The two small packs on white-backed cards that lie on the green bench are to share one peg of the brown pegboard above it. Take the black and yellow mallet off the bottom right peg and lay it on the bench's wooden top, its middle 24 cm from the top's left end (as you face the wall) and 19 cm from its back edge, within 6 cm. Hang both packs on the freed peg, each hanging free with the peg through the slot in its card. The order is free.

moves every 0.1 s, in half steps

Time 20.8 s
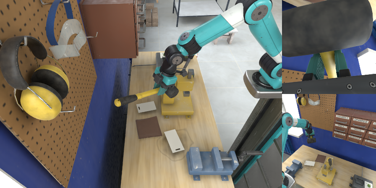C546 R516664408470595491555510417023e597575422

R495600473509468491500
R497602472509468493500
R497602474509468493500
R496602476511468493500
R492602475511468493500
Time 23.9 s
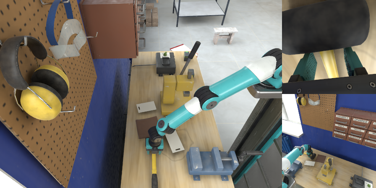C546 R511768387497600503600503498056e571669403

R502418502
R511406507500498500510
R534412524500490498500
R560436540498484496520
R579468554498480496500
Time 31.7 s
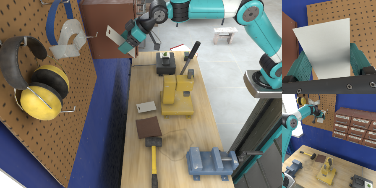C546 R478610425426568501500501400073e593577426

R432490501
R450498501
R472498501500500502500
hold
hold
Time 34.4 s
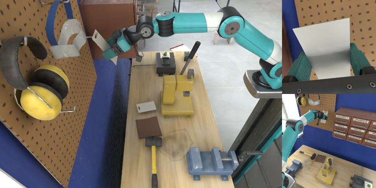C546 R460617426413549502498499400073e581590426

R474508499501500530500
R470506501501500528500
R468504501500500524500
R466504501500500522500
R464502500500500520500
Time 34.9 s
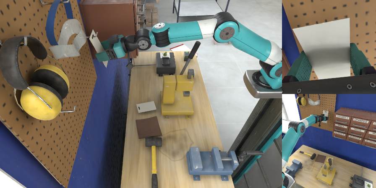C546 R451619426404526502498500400073e577596426

R464502500500500520500
R466502501500500520500
R470502501500500518500
R474502501501500514500
R484502500501500508500
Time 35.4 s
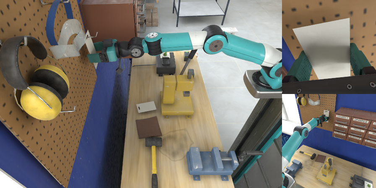C546 R443619426401510502498500400073e570609426

hold
hold
R500500498500500500521
hold
hold
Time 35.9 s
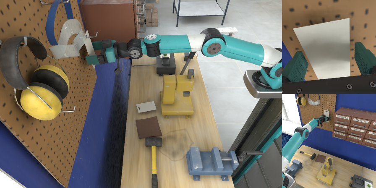C546 R442620426400509502498500400094e570611426

hold
hold
hold
R526502501
R554506499
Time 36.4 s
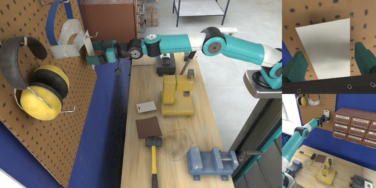C546 R443620426400509502498500400094e571607426

R582508500498502500500
R592522501496504496497
R598540508493510491500
R587560515489518487497
R564580521486524482500
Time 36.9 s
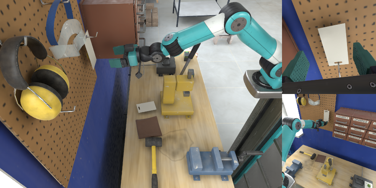C546 R465626427401513507493496400088e586585424

R542582522484528480497
R528590525484530478500
R524588524484530480497
R526590525482530480500
R524588523482528480497
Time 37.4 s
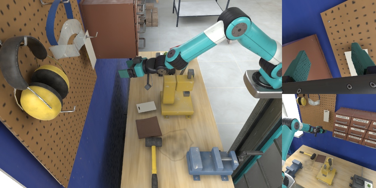C546 R476651434411534529464484408082e583589419

R526586523482528478500
R524584523482530478497
R526588525482530478500
R526588523484528480496
R528584523484528480500
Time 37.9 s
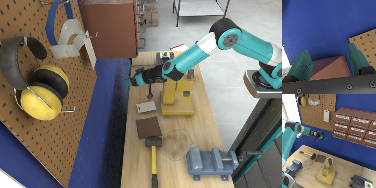C546 R483674440429555543438479424072e577598417

R526584521484528480497
R526584521484528480500
R528586521482528480497
R528586523482528480500
R528588525482528480497
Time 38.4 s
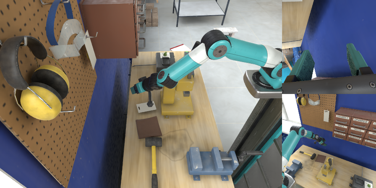C546 R490695445451572548419482445066e571610418

R525588533484528480500
R526590545484526480500
R524592561486524482500
R521584568487520487497
R516578578491514491500
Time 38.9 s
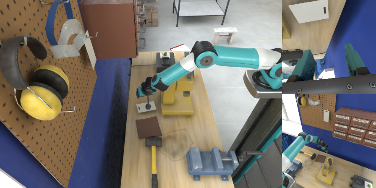C546 R496719457476585546406490468060e565628427

R513572588493510493500
R507560589494506495500
R505554593
R502544583500502498500
R502530562
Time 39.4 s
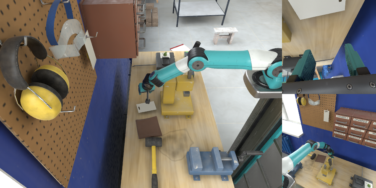C546 R499737482484589543403494476060e565645443

R500518536
hold
hold
hold
hold
